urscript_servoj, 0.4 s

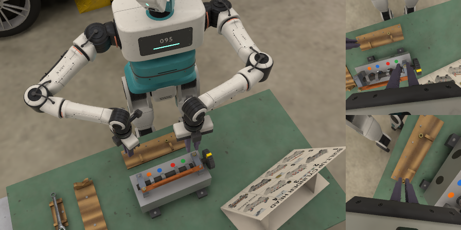R joints 70 57 -84 121 -105 87 -52, 372 -232 70, 0 0 -100, 90 43 0, 12. L joints 91 10 -85 79 -90 95 -110, 483 3 193, 0 0 -100, -1 100 0, 20. Torso joints 389. Base. Camera 1039 -197 1342, -52 12 -84, 26 96 -2
servoj([1.2209, 0.9998, -1.4612, 2.1180, -1.8275, 1.5138, -0.9003]) # right
rq_move(231) # right
servoj([1.5939, 0.1748, -1.4806, 1.3843, -1.5663, 1.6656, -1.9180]) # left
rq_move(215) # left
set_torso([0.389])
set_base([0.000, 0.000, 0.0000])

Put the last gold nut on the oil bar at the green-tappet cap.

servoj([1.4287, 0.8589, -1.4181, 1.8688, -1.6455, 1.6458, -1.6571]) # right
rq_move(255) # right
servoj([1.5662, 0.1633, -1.4992, 1.5035, -1.5767, 1.6453, -1.0068]) # left
rq_move(209) # left
